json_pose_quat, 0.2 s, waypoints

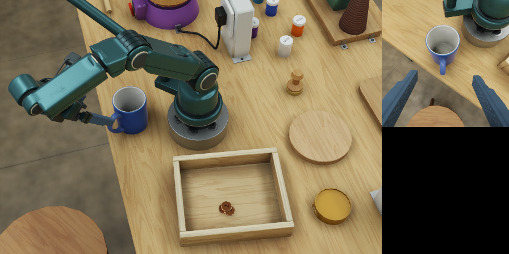R 175 -157 172, -56 9 -82, 24 97 -6, 80. Camera 692 371 1114, -50 -28 -82, -48 87 -1
{"arm": {"position": [0.175, -0.157, 0.172], "rotation": [0.296, -0.126, -0.947, -0.009], "gripper": 0.080}}

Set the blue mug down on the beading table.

{"done": true}
